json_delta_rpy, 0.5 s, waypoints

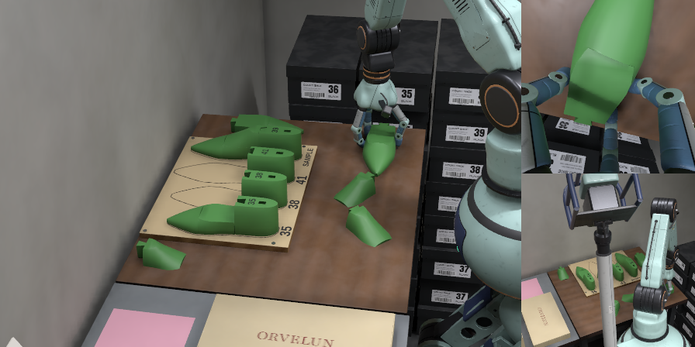R 257 -289 819, 0 1 -100, 99 -15 0, 61, tips 0 -54 147, 24 19 148, -24 20 149. Base. Camera 113 1403 1858, 20 -81 -56, -98 -21 -4

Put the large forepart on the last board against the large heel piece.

{"arm": {"position": {"x": 2.0, "y": 0.4, "z": 18.0}, "rotation": {"roll": 0.0, "pitch": 0.1, "yaw": 0.0}, "grip": 0.32, "thumb": {"thumb_x": 0.0, "thumb_y": 35.6, "thumb_z": -7.9}, "index": {"index_x": -13.0, "index_y": -21.0, "index_z": -7.0}, "middle": {"middle_x": 12.0, "middle_y": -23.0, "middle_z": -8.0}}, "base": {"forward": -0.2, "left": 0.2, "turn_left": 0.0}}
